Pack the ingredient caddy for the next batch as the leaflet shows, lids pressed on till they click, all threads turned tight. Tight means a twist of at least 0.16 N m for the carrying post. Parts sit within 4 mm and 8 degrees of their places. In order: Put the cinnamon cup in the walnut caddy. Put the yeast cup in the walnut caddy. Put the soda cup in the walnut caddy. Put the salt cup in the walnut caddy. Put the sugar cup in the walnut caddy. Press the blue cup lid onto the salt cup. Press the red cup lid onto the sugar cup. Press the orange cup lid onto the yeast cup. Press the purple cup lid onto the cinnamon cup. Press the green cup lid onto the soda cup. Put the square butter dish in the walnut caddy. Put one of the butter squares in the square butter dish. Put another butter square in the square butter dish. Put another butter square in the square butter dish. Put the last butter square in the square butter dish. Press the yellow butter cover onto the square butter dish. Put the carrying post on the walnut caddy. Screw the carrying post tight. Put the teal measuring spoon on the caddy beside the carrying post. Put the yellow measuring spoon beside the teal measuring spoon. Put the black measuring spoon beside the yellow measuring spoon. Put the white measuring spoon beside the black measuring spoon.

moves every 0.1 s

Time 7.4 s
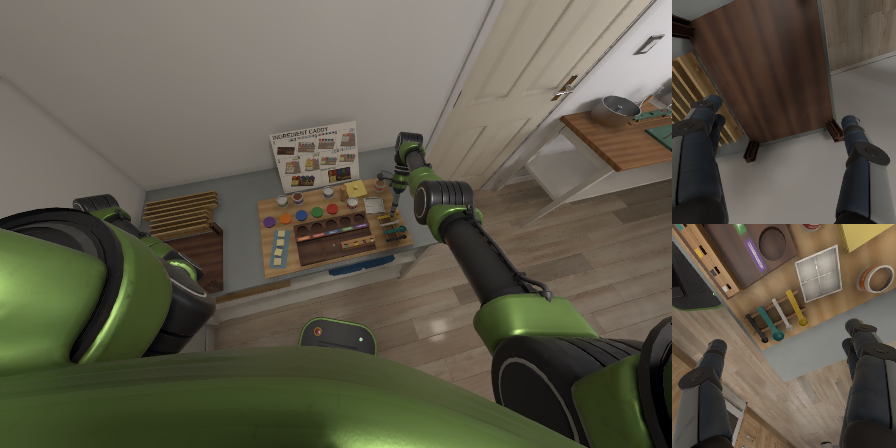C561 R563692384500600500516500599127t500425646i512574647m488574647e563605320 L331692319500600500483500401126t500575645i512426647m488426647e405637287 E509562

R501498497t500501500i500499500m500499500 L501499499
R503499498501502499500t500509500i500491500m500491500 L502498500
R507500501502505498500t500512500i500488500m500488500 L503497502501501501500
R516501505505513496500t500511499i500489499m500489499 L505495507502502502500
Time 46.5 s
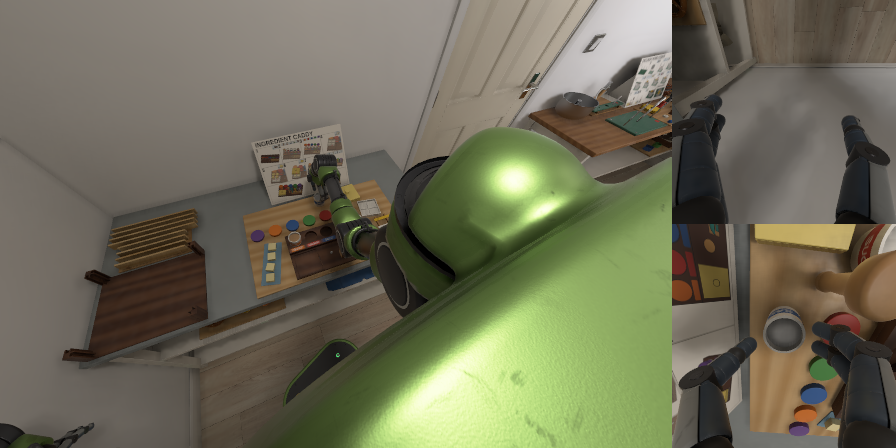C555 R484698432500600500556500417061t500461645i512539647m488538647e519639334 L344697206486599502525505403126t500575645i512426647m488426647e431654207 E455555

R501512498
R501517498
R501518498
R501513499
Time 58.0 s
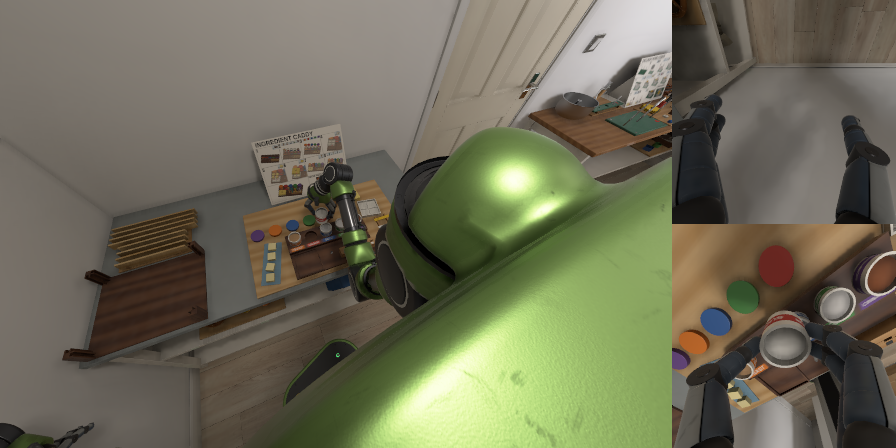C555 R487683389501600500597499476045t500469645i512530647m488531646e527654306 L344697206486599502525505403126t500575645i512426647m488426647e431654207 E455555

R465522462500529501500
R477533474500525501500
R488534485500518501500
R495525493500511500500
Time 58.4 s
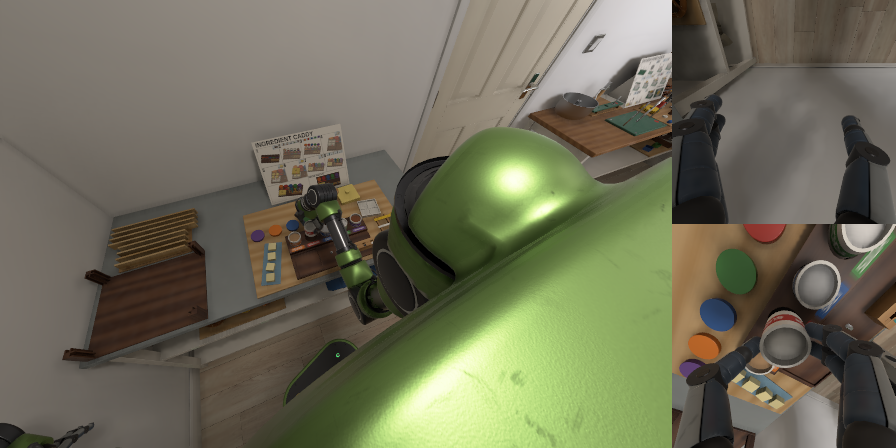C555 R477691379500600500586500449045t500469645i512530647m488531646e528656295 L344697206486599502525505403126t500575645i512426647m488426647e431654207 E455555

R499514498
hold
hold
hold
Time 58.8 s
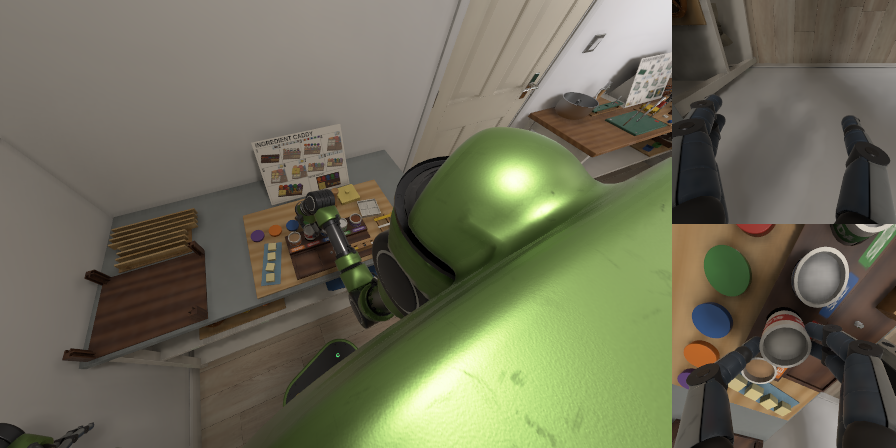C555 R477695379500600500584499446045t500469645i512530647m488531646e529656293 L344697206486599502525505403126t500575645i512426647m488426647e431654207 E455555

hold
R500503500
R500507501500501499500
R500509501
R500508500
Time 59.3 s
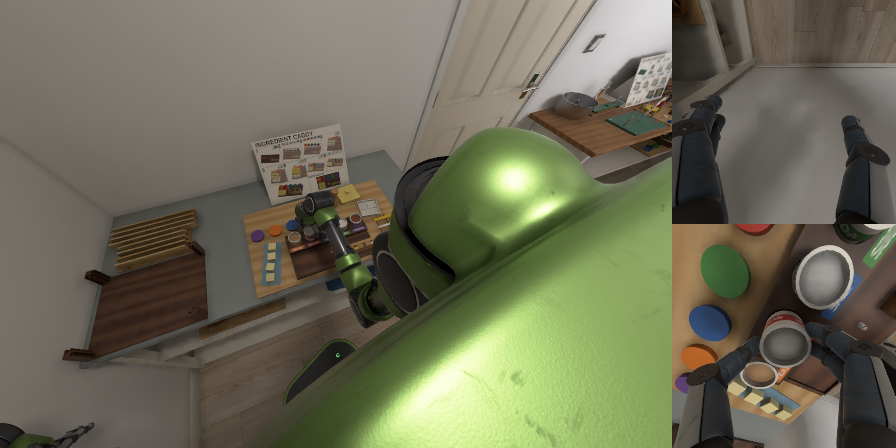C555 R477697379501600500583499445045t500469645i512530647m488531646e528656293 L344697206486599502525505403126t500575645i512426647m488426647e431654207 E455555

R501512500
R501516499
R501514499
hold
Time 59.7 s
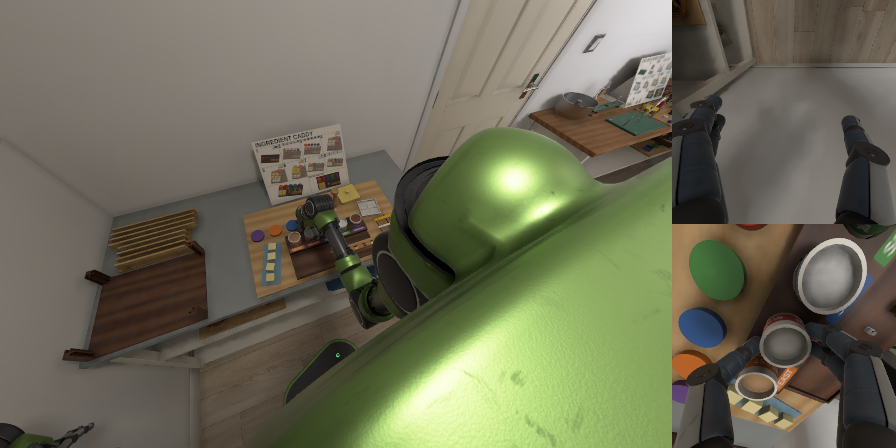C555 R477702379501600500583499445044t500469645i512530647m488531646e529656293 L344697206486599502525505403126t500575645i512426647m488426647e431654207 E455555

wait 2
Rt500512498i500489498m500490498
R501500500t500504499i500496499m500496499
Rt500499500i500501500m500501500
R501499500t500498500i500502500m500502500
Rt500497500i500503500m500503500
R501497500t500496500i500504500m500504500
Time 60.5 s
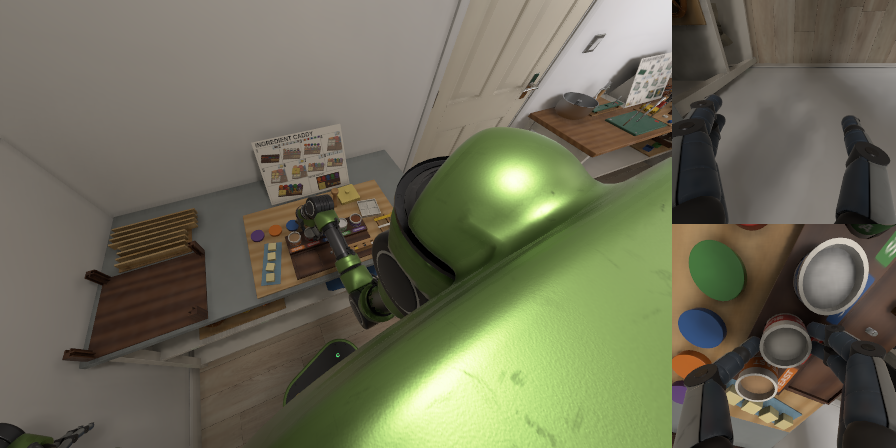C555 R477702379501600500583499445051t500466645i512533647m488534646e529656293 L344697206486599502525505403126t500575645i512426647m488426647e431654207 E455555

R501491499t500491500i500509500m500509500
R500482499m500507500
R499468501500498500500
R495457504500495500500
